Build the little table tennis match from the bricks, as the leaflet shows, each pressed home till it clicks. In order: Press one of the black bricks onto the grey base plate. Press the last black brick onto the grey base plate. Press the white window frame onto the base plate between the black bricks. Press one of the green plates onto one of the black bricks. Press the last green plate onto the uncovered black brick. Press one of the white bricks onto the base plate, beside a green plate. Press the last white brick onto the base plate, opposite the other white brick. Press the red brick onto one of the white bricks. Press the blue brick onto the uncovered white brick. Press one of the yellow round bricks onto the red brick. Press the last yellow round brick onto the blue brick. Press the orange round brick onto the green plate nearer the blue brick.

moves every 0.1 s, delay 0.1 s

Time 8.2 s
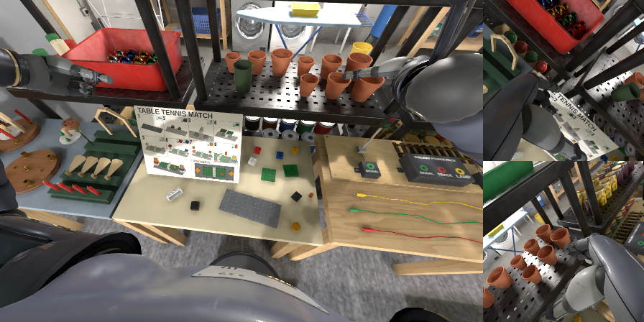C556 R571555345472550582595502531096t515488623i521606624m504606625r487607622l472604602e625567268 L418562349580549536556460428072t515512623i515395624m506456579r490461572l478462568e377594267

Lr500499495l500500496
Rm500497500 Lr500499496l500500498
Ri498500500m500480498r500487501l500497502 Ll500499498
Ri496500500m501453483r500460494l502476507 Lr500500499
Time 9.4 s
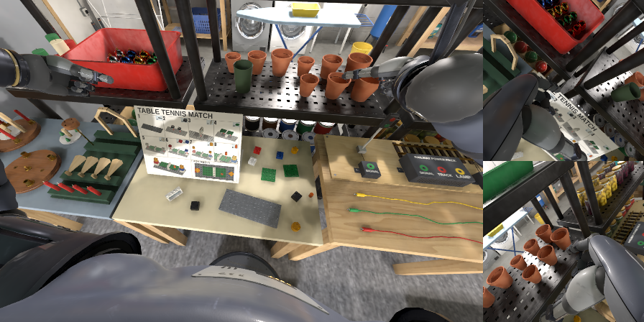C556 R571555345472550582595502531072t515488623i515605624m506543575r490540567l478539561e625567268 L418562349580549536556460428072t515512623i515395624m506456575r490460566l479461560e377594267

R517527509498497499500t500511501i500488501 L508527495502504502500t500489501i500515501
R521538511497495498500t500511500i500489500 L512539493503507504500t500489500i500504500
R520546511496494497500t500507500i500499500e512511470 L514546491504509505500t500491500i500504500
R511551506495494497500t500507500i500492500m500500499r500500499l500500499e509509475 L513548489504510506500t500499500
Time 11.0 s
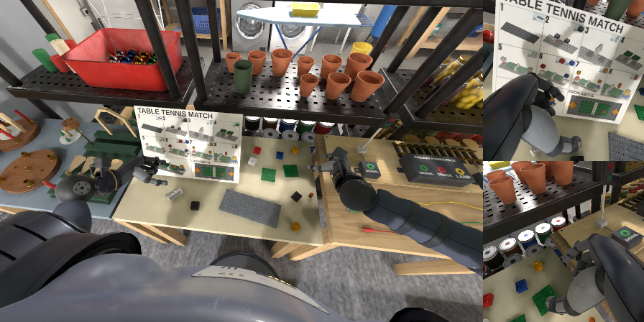C556 R566632334459572556580499560040t515509625i515585626m506543574r490540566l479539559e628589242 L434634322574566508519491402042t515492624i515415626m506456575r490460566l478461560e411622217

R490542469495494496500e497510487 L510542477504510505500
R490541472495494497500e496510489 L510541480504509506500e506493483
R490538477496494498500e495510492 L510536484504508505500e495490487
R492531486 L508529489502505503500e495493492
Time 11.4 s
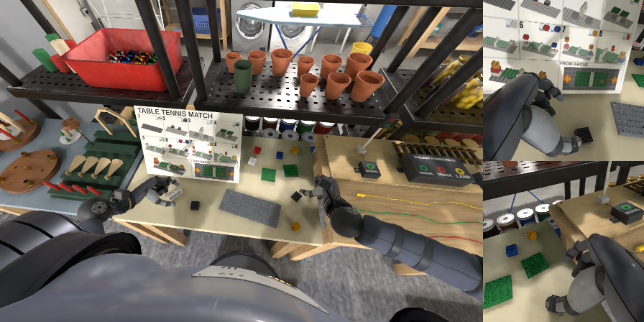C556 R562651320458578546574499567040t515509625i515585626m506543574r490540566l479539559e627594237 L439652312570572502505498400042t515492624i515415626m506456575r490460566l478461560e416619208

R494521493498498499500 L505520494501502501500
R498510497 L502510498
L501502500
hold
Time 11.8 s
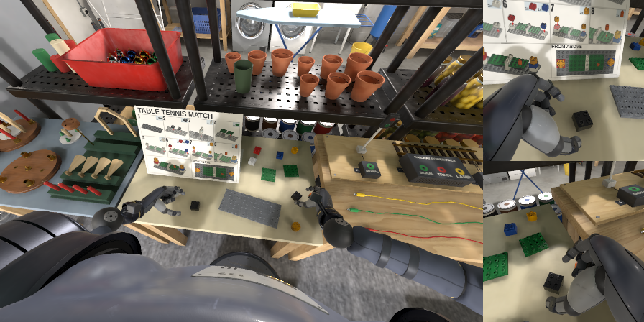C556 R559661316458580543571500570040t515509625i515585626m506543574r490540566l479539559e625597236 L441662309568573500500500400042t515492624i515415626m506456575r490460566l478461560e416618206

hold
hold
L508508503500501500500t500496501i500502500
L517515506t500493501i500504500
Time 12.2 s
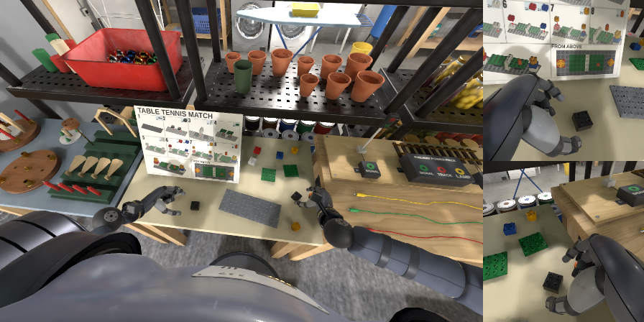C556 R559661316458580542571500570040t515509625i515585626m506543574r490540566l479539559e625597236 L441662309568574500500500400041t515492624i515415626m506456575r490460566l478461560e416618206

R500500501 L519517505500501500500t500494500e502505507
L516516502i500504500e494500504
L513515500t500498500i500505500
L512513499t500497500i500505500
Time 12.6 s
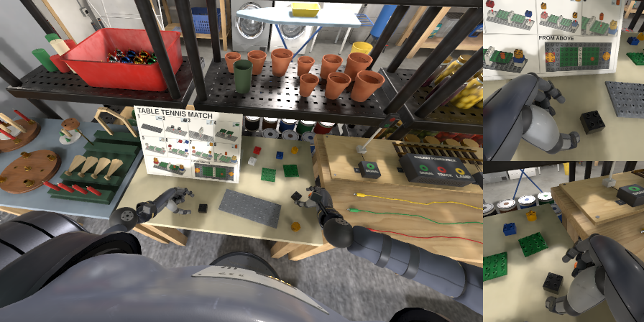C556 R559661316458580542571500570040t515509625i515585626m506543574r490540566l479539559e625597236 L449669311568574499498500400032t515485624i515420626m506456575r490460566l478461560e416620209

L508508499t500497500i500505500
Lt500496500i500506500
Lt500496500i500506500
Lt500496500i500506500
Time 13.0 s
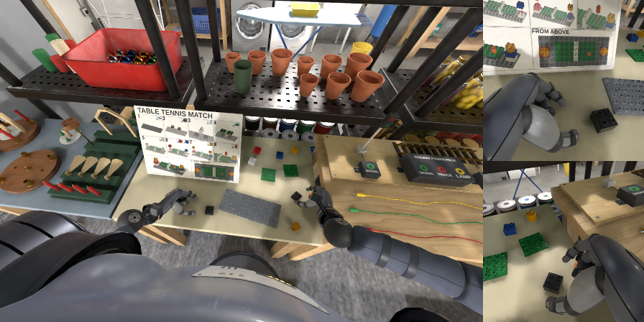C556 R559661316458580542571500570040t515509625i515585626m506543574r490540566l479539559e625597236 L452672310568574499499500400025t515482625i515427626m506456575r490460566l478461560e418621209

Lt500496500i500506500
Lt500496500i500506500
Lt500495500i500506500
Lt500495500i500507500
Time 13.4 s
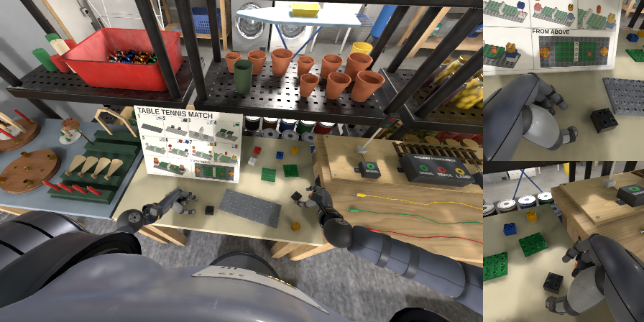C556 R559661316458580542571500570040t515509625i515585626m506543574r490540566l479539559e625597236 L452672310568574499499500400017t515477625i515434626m506456575r490460566l478461560e418620209

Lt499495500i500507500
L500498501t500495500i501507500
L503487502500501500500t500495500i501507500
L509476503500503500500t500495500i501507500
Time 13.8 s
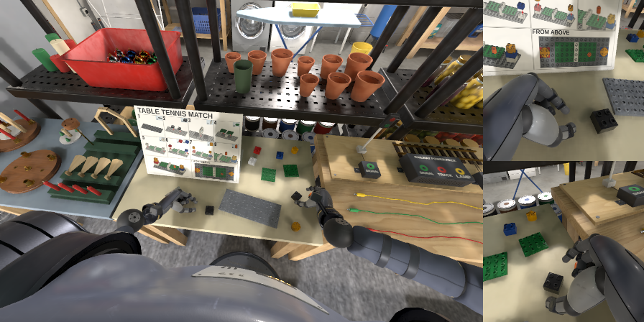C556 R559661316458580542571500570040t515509625i515585626m506543574r490540566l479539559e625597236 L452671311568573499499500400006t515471625i516442626m506456575r490460566l478461560e418620209

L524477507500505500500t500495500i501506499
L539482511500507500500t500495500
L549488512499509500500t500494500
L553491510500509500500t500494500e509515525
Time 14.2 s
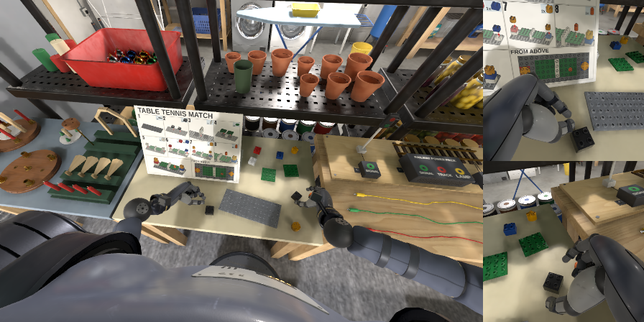C556 R559661316458580543571500570040t515509625i515585626m506543574r490540566l479539559e625597236 L464662314567574493490500400000t515465625i517449625m506456575r490460566l478461560e418623213

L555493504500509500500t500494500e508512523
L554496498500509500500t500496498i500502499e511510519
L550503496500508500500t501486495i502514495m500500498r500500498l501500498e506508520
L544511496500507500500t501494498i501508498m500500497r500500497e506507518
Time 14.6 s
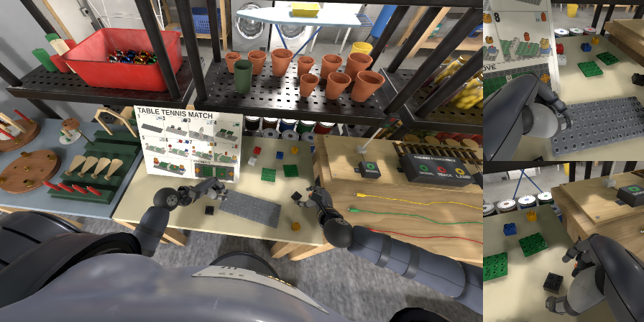C556 R559661316458580543571500570040t515509625i515585626m506543574r490540566l479539559e625597236 L487660315566574484477500403000t515460624i517448625m506456574r490460566l478461560e422628223

L528517497500505500500t501496499i501505499m500500497r500500497l501500497
L513519499t501495499i501503499m500500497r500500497
L504513499500501500500m500500497r500499498l500499498
L501505500t500494498r500499498
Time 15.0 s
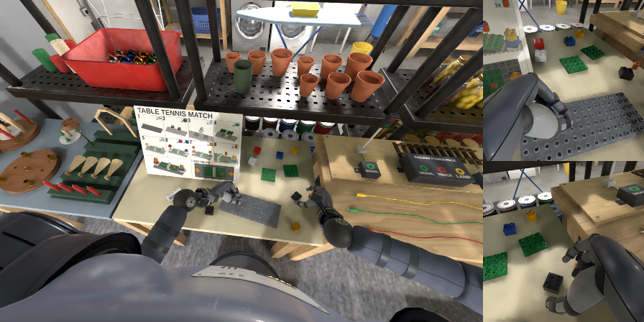C556 R559661316458580542571500570040t515509625i515585626m506543574r490540566l479539559e625597236 L498667314564574480471499404000t515460625i517449626m506456570r490460562l479461556e424630228

Lt500495498
Lm500500499
L498499499t500496499i500504499
L488494498500498499500t500504500i499495501m500500501r500500501l500500501
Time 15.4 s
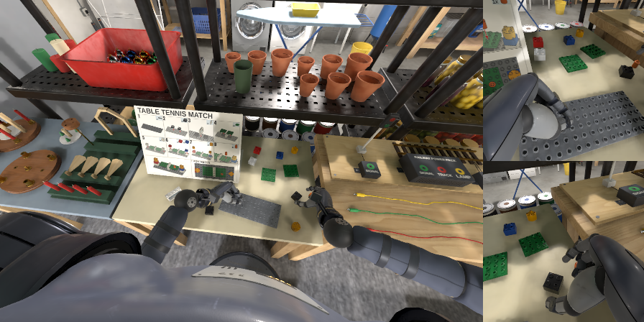C556 R559661316458580542571500570040t515509625i515585626m506543574r490540566l479539559e625597236 L498668314564574480471499404000t515460624i517449626m506456569r490459561l479460555e425630229

L476488496500496499500t500519501i498481502m500500504r500500502l500501502
L464483493500494500500t500525500i498470500m500500505l500502503
L455482491500491500500t500524499i499473499m500500504r500500502
L451488490500489500500t500514499i499481498r500500502l500500502e480479469
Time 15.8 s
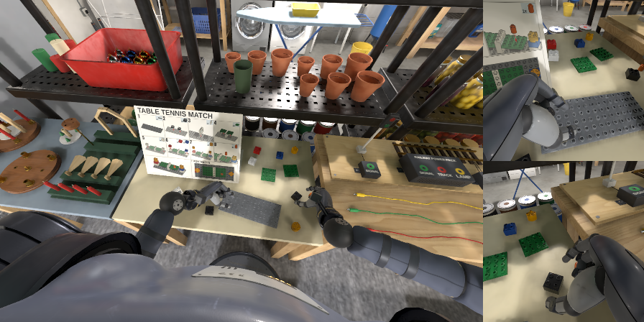C556 R559661316458580542571500570040t515509625i515585626m506543574r490540566l479539559e625597236 L486662312566574484477500403023t515480625i515428628m506456573r490459563l478461558e419627223

L450495490500489500500i500494499r500500502e482478469
L452499490500490500500i500499499r500500502
L457502490500491499500t501500500i500502499
L471509492500494500500
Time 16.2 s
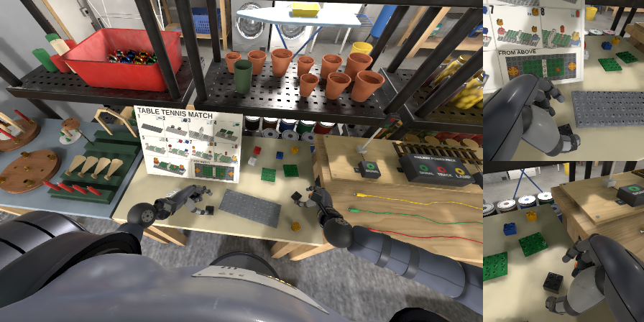C556 R559661316458580542571500570040t515509625i515585626m506543574r490540566l479539559e625597236 L465660308568573495493500400038t515490624i515417626m506456574r490459566l478461559e410618211

L485514495500497500500t500499500
L495510498
L499504500500499500500
hold
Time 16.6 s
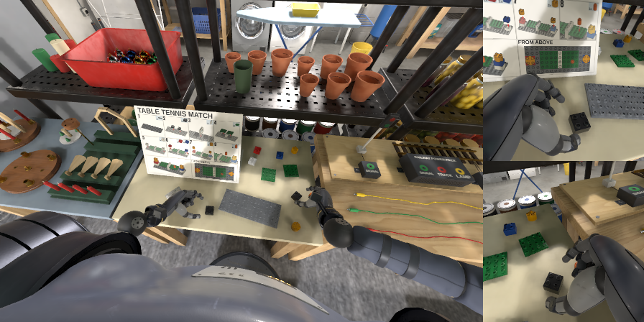C556 R559661316458580542571500570040t515509625i515585626m506543574r490540566l479539559e625597236 L459664306568573498498500400037t515489624i515418625m506456574r490459566l478461559e407613207

hold
L509508500500501501500t500496500i500504500
L518516500500502501500t500495500i500505500
L520519500i500505500
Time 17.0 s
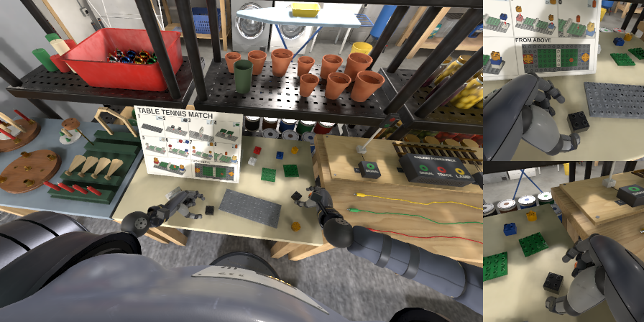C556 R559661316458580543571500570040t515509625i515585626m506543574r490540566l479539559e625597236 L462666306568574498497500400033t515487624i515420625m506456574r490459566l478461559e409614207

L516517499t500496500i500505500
L509510499t500496500i500505500
Lt500496500i500505500
Lt500496500i500505500
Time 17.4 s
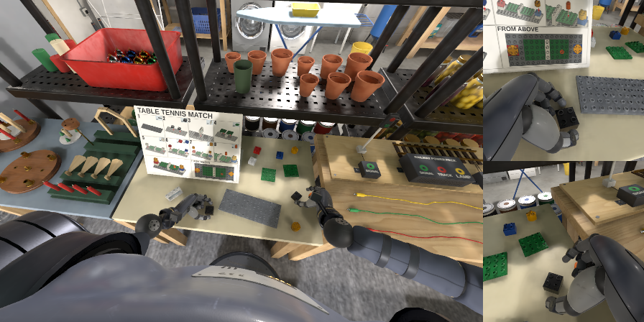C556 R559661316458580542571500570040t515509625i515585626m506543574r490540566l479539559e625597236 L467672306567574498496500400025t515482624i515426625m506456574r490459566l478461559e413618208

Lt500496500i500505500
Lt500496500i500505500
Lt500496500i500505500
Lt500496500i500505500
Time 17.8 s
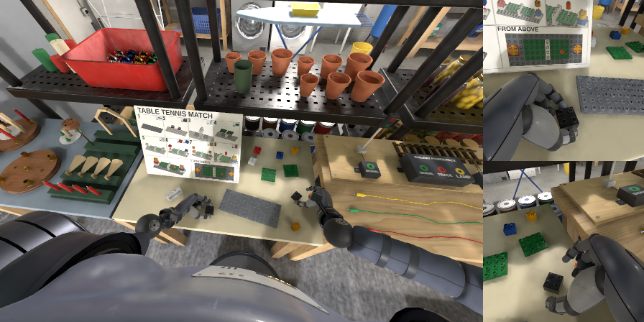C556 R559661316458580542571500570040t515509625i515585626m506543574r490540566l479539559e625597236 L467672306567574498496500400018t515477624i515432626m506456574r490459566l478461559e413618208

Lt500496499i500506498
Lt501483495i502518494m500500498r500500498l501500498
L500498500500501500500t503471490i505528488m500500497r500500497
L503487501500502500500t504467488i506530487m500500497l501499497
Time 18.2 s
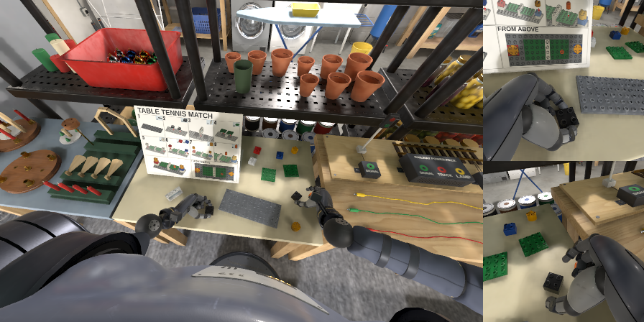C556 R559661316458580542571500570040t515509625i515585626m506543574r490540566l479539559e625597236 L467672306567574497496500400015t515476624i515435625m506456573r490459565l479461558e413618208

L507476502500503500500t503467488i505531486m500500497r500500497
L520475505500506500500t503468488m500500497r500500497l501500498e507508508
L534480509500508500500i506531487m500500497r500500497l500500498
L545486511500510500500m500500497r500500497l500500498
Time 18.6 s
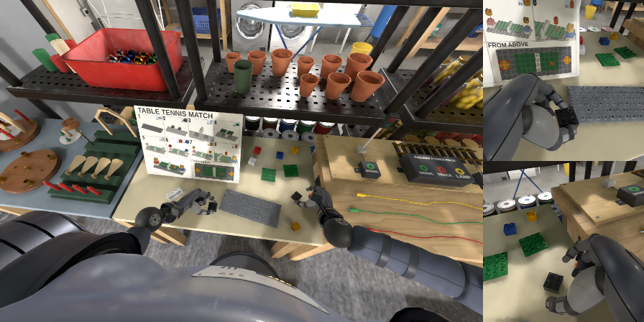C556 R559661316458580543571500570040t515509625i515585626m506543574r490540566l479539559e625597236 L473663307567574493490500401014t515475624i516435625m506456569r490459561l479460555e414619210

L549491511500511500500
L547500512500510500500m500500497r500499497l500499498
L540509512500509500500
L526517508500506500500
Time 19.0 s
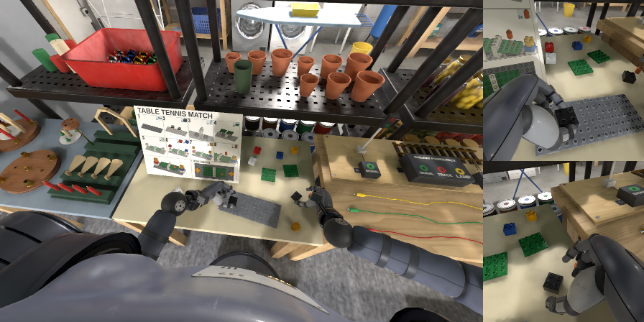C556 R559661316458580542571500570040t515509625i515585626m506543574r490540566l479539559e625597236 L493661312565574483475500403014t515474624i515434625m506456565r491459558l479460553e422628222

L512520504500503500500m500499498r499499498l500499498
L503513501
L499504500
hold
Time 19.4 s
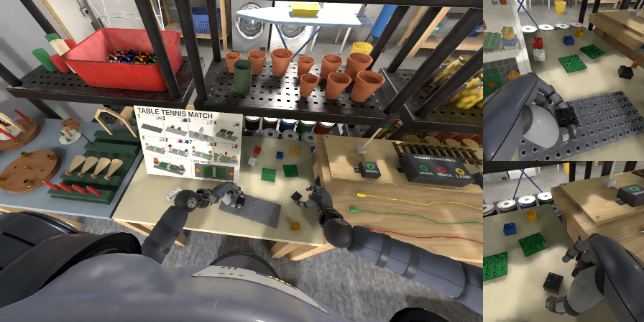C556 R559661316458580542571500570040t515509625i515585626m506543574r490540566l479539559e625597236 L498667314564574480471500404015t515474624i515434625m506455563r490458556l478458551e425630228

hold
L501502499500501499500
L501504499499501499500
L500503499499501499500e502501500
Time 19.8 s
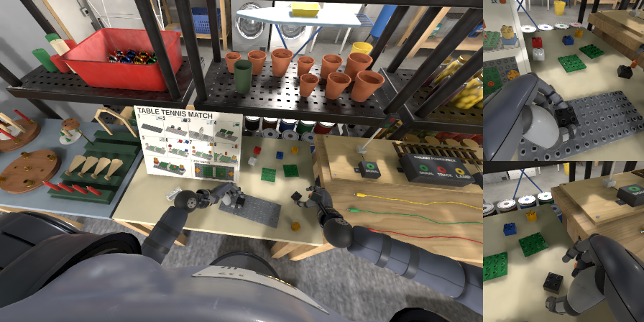C556 R559661316458580542571500570040t515509625i515585626m506543574r490540566l479539559e625597236 L498668313565573479470500405015t515474624i515434625m506455563r490458556l478458551e424630228

L500502500
L500503500
L500505500
L500507500
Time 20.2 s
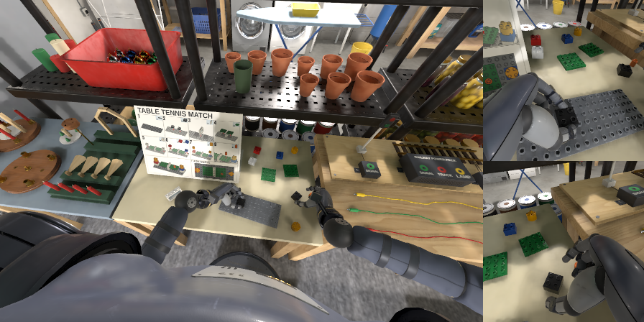C556 R559661316458580542571500570040t515509625i515585626m506543574r490540566l479539559e625597236 L498669313565573478469499405015t515474624i515434625m506455563r490458556l478458551e425631229

L500509500
L500512500
L500512499
L500511499503500500500
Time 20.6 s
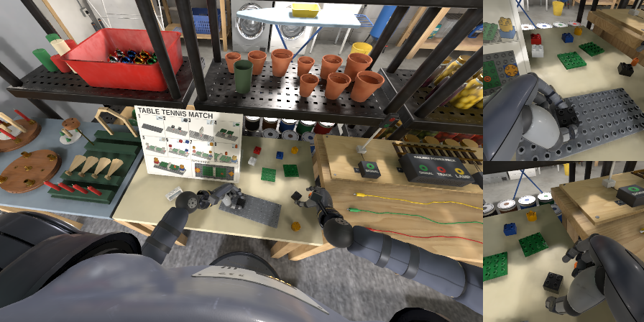C556 R559660316458580543571500570040t515509625i515585626m506543574r490540566l479539559e625597236 L498671314566572479469500405015t517475624i515436625m506455563r490458556l478458551e425631230

R500501501 L500511498505500500500
L500511498503500500500
hold
hold
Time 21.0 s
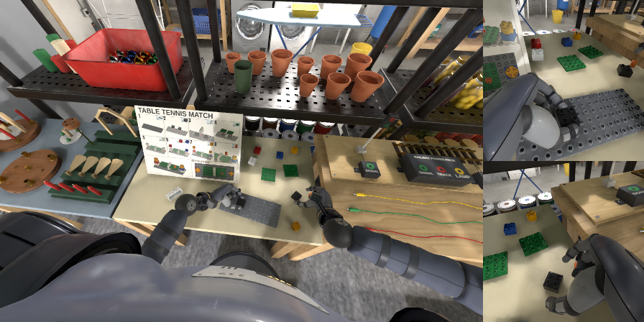C556 R559661316458580543571500570040t515509625i515585626m506543574r490540566l479539559e625597237 L498671314567572483469506405015t518475624i515436625m506455563r490458556l478458551e424630229

R504509503500501500500t500503500i500497500 L501504499496499502500t500475492i504523491r500499500
R506517506t500504500i500496500 L501499500494499503500t500491498i501508498
R502519508500501500500 L501499501495499503500t501501500i500499500r500501500
R495517509t500503500i500496500 L500499500t502502500i500499500r500501500
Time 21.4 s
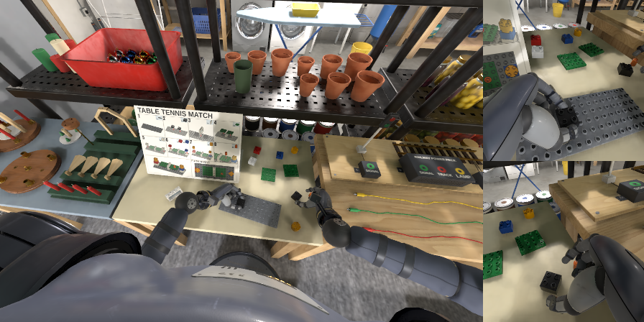C556 R561665317459580543572500570036t515511625i515582626m506543574r490540566l479539559e624598236 L498670313565573479469500405016t516476624i515435625m506455563r490457556l478458551e424630229

R491516508t500503500i500495500 L500498499t502502500i500497500
R492514508t500503500i500495500 L499496500t501503500i500497500
R495508505t500504500i500494500 L495489501500502500500t499511500i500487500m500501505r500501502l500501503
Rt500504500i500494500 L488482502500503500500t498518500i500480500m500502507r500501506
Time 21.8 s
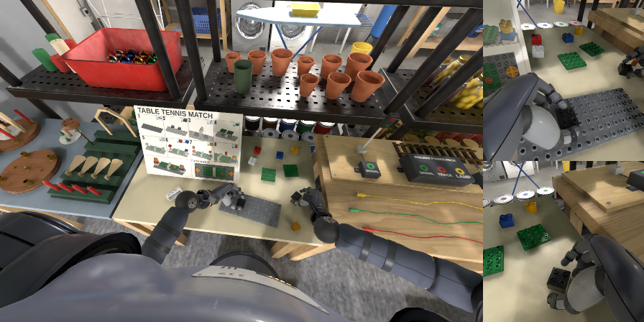C556 R558672321459580543572500569030t515515625i515576626m506543574r490540566l479539559e620604238 L498669313565573478469499405022t518480624i515430625m506455563r490458556l478458551e425631229

R500500500t500504500i499494500 L476481502500506500500t498518500i500480500m500501507r500501505l501502506
Rt500505500i499494500 L465484500500508499500t498511500m500500506l500501503
Rt500505500i500493500 L457493500500510499500r500499504e462485510
Rt500505500i500493500 L452502500500510500500i500498500m500500503l500500502e465484509
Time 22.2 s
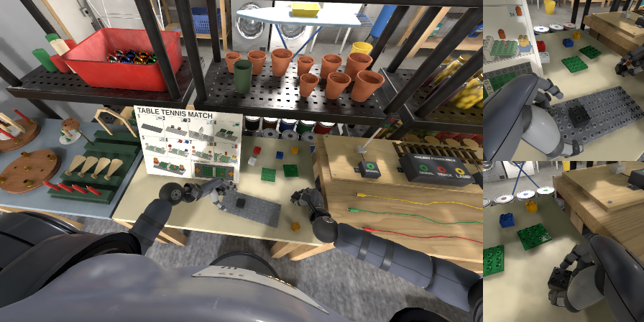C556 R557672321459580543572500569021t515520625i515569626m506543574r490540566l479539559e619604239 L486662313563573473461500408051t516499624i515409625m506457572r490460562l478460556e414628232

Rt500506500i501493500 L451502503500510500500r500500502e468484512
Rt500507499i501492498 L452497507500511500500r500500502e471485516
Rt501519495i503480493m500501498r500500497l500500498 L453493512500511499500r500501501l501500502
R499499500t503531489i505470486m501500497e502497503 L453493516500510499500r500501501
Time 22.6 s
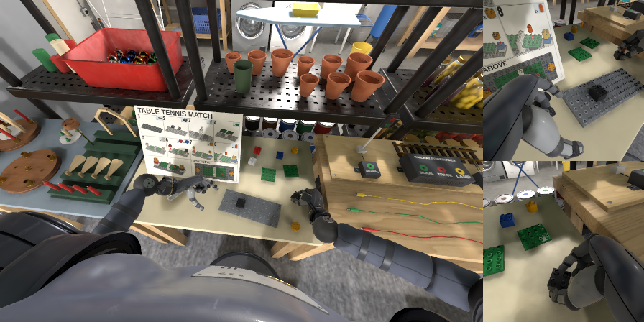C556 R557672321459580543572500569016t515523625i515565626m506543574r490540566l479539559e619604239 L465661315558573463447500415052t515499624i515407625m506457574r490459565l478461558e400621237

R497489499500498500500t504535487i506468485m501500497r500500497l501500497 L454493518500510500500
R492479498500496500500t504536486i506467484m500500497r500500497 L454493519500511500500
R480479494500491500500m500500497r500500497l501501497 L454493519500511500500
R467485490500487500500m500500497r500500497 L455494519500510500500
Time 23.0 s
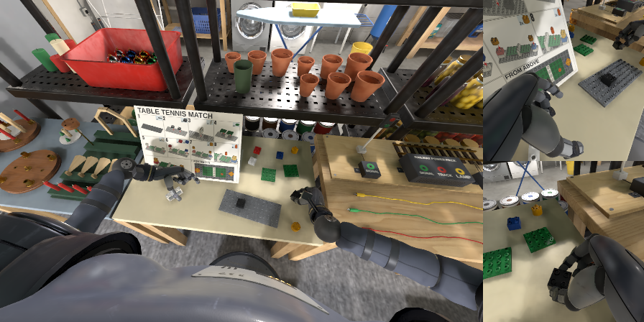C556 R555666320457580542569500572015t515524625i515564625m507544570r490540562l479539556e621602239 L445658322552573455434501425052t515499624i515407625m506457574r490460566l479461559e392616248

R457491487500485500500m500500497r500500497l500500498e494505509 L458496517500510500500
R453494485500485501500m500500497l500500498e491507511 L462500515500509500500
R453494484500484501500m500500497r500501497l500500498e490508512 L472505510500506501500
R454493485500484500500e489509513 L483508505
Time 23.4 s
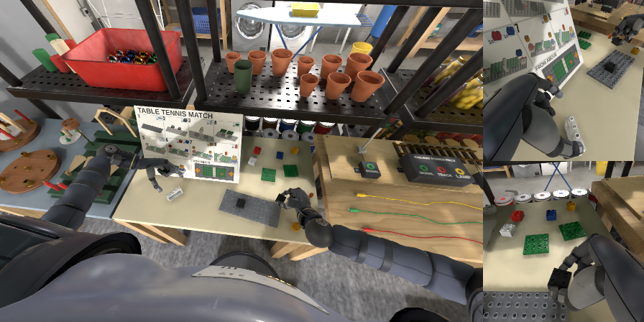C556 R536662313449580531552500586015t515524625i515564625m507544566r490540559l479540553e619604242 L427657329546573449425501434052t515499624i515407625m506457574r490460566l479461559e389611261

R459499487500485500500m500501498l500501499e487510513 L493507500
R466507489500487500500r499501499e487509511
R479516493500492500500e490508506
R491518498500496500500
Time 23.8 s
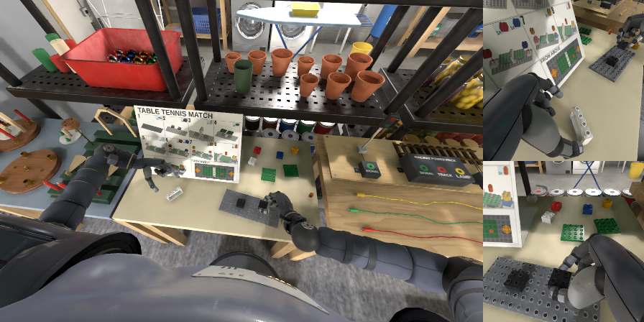C556 R520663308444580520533500594015t515524625i515564625m507545563r490542557l479541552e613608248 L424659329545573448424501435052t515499624i515407625m506457574r490460566l479461559e389610264

R498513499500498501500m500501499r500501499l500501499
L500500500
hold
hold
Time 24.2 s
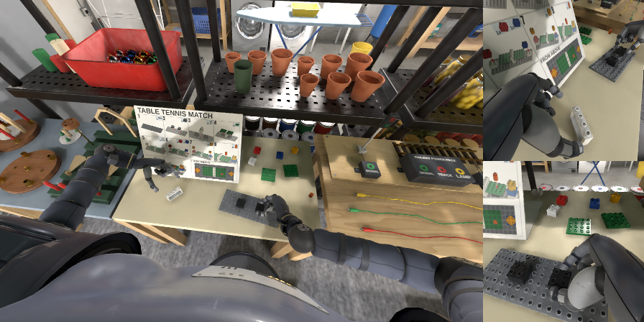C556 R518668307443580519531500595016t515524625i515564625m507545563r490542556l478542551e611609248 L424660329545573448424500435052t515499624i515407625m506457574r490460566l479461559e389610264

R500501500500499500500
R501503500499499500500
R502505500499499500500
R501506500
R500508500
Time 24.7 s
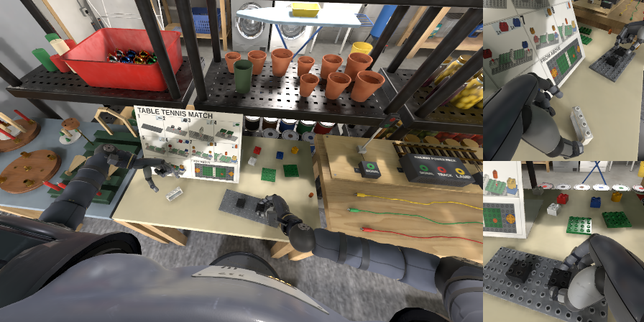C556 R519669307442580517530501596016t515524625i515564625m507546563r490542556l478542551e612609248 L424660329545573448424500435052t515499624i515407625m506457574r490460566l479461559e389610264

R500509500
R500511500
R500512500
R499512499502500499500
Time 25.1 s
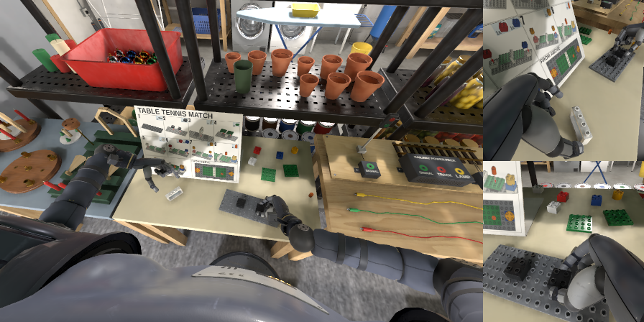C556 R519671308442580518529500596016t516524624i515563625m507546563r490542556l478542551e611610248 L424660330545573448424501435052t515499624i515407625m506457574r490460566l479461559e389610265

R499511499505501497500
hold
hold
hold
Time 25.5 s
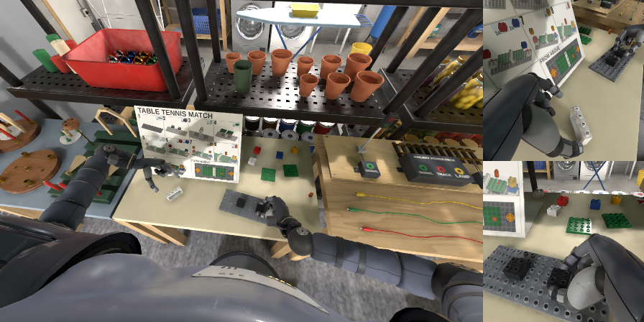C556 R519671308443579522529495595016t518524624i516563625m507546563r490542556l478542551e611611246 L424660330545573448424501435052t515499624i515407625m506457574r490460566l479461559e389610265

L505508495
L510516487
R499511500500501499500 L511518486
L508514491
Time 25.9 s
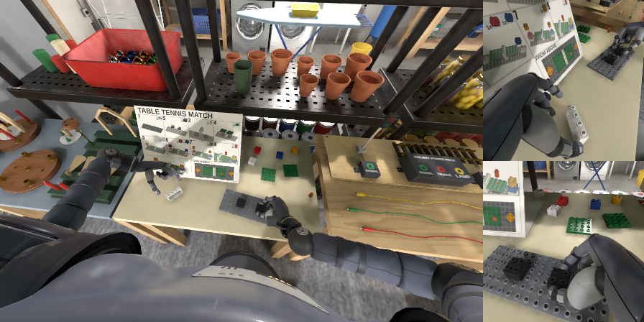C556 R519671308443579522529495596016t518524624i516563625m507546563r490542556l478542551e611611246 L426663327545573448424500435052t515499624i515407625m506457574r490460566l479461559e389612262

L504508496
L501504499
hold
L500501502499500500500
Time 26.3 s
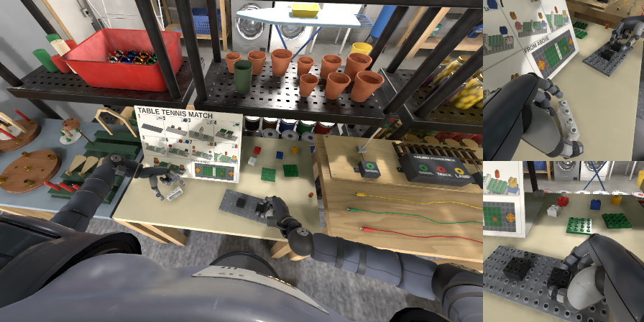C556 R519671308443579522529494596015t518524624i516564625m507546563r490542556l478542551e611611246 L429666324545573448424501435052t515499624i515407625m506457574r490460566l479461559e390613260

hold
hold
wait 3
L499501502
hold
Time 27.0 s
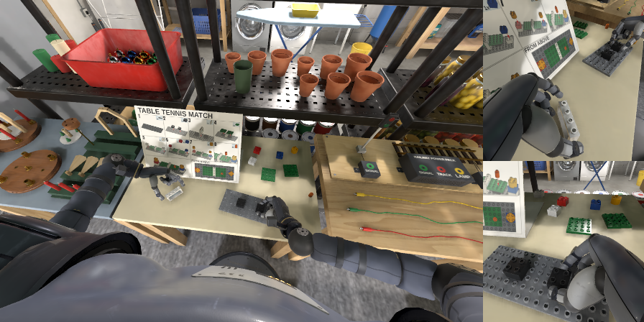C556 R519671308443579522529494596015t518524624i516564625m507546563r490542556l478542551e611611246 L429666324545573448424500435052t515499624i515407625m506457574r490460566l479461559e391613260

L500501502
L500501502
hold
R499507501498501499500t500518495i502482494 L500502501t500494500i500505500
R499502501494501500500t500501500i500499500e501496508 L501503500
